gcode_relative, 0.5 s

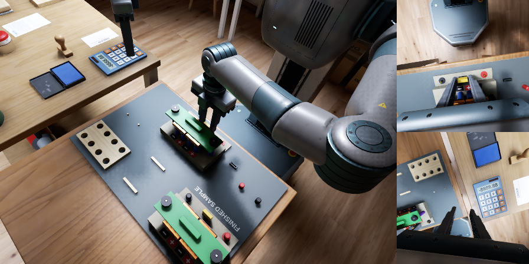R 524 -318 196, 0 0 -100, -42 -91 0, 42. L 454 -18 45, 0 0 -100, -3 100 0, 36. Camera 825 264 662, -44 -37 -82, -73 68 8

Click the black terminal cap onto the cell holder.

T1 G91 G1 X0.0 Y0.2 Z0.0
T2 G91 G1 X0.2 Y2.6 Z22.6 A0.0 B0.0 C-0.2 S41.7
